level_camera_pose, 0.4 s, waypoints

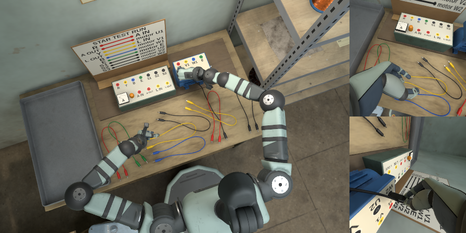R 26 1257 544, -25 67 70, -95 -1 -32, 0, tips 6 40 102, 14 40 105, 6 38 53, -8 36 46. L -98 1256 225, 74 65 18, 66 -65 -38, 17, tips 12 -19 105, 13 -60 105, 6 -37 63, -9 -34 56. Base. Camera 2268, 0 97 24, 100 0 0
R506814386475567570405499468000t500500500i500500500m500500500r500500500 L475814306574565518566435462017t500500500i500500500m500500500r500500500 B500500500

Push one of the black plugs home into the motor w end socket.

R507817387477568570405500468000t508510497i502486494 Li500499500m500499500
